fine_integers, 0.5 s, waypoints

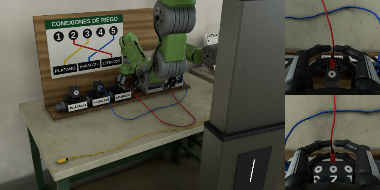R 597 -40 66, 0 0 -100, -19 98 0, 4, tips 18 -10 130, 18 10 130, -18 12 131, -18 -13 131. L 552 200 109, 0 -1 -100, -17 98 -1, 5, tips 18 10 130, 18 -10 131, -18 -12 131, -18 13 131. Base. Camera -801 646 704, 85 -33 -40, -36 -93 1
59682,-3953,6617,2977,-31272,2,426,1833,-1002,13032,1842,1024,13049,-1842,1239,13119,-1842,-1254,13121,55223,20012,10920,-2727,31266,-91,456,1848,1041,13044,1842,-1015,13058,-1842,-1246,13116,-1842,1254,13114,0,0,0

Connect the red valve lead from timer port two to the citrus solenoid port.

60918,-3569,6764,2974,-31272,4,458,1872,-922,13009,1842,1032,13059,-1842,-363,12209,-1842,455,12118,56493,20278,10960,-2593,31286,-96,463,1848,963,13044,1842,-975,13031,-1842,305,12215,-1842,-348,12215,-6,-2,0
